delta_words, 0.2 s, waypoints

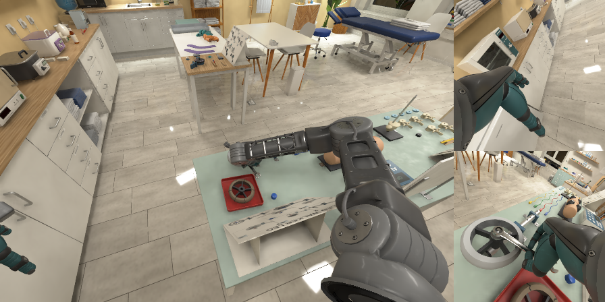R 109 687 546, -8 99 14, 83 -1 56, 2, tips 18 33 106, 19 56 108, 7 44 67, -10 41 59. L -410 376 91, 0 100 0, 86 0 -51, 96, tips 15 12 123, 21 -106 124, 4 -106 125, -13 -107 122. Head -60 47. Camera 766, 0 73 68, 100 0 0

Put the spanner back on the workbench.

R up 4 near 1 tipnear 3 tipright 1 close 2t499501499i501495497m500500498r500500500 L right 0 E501500
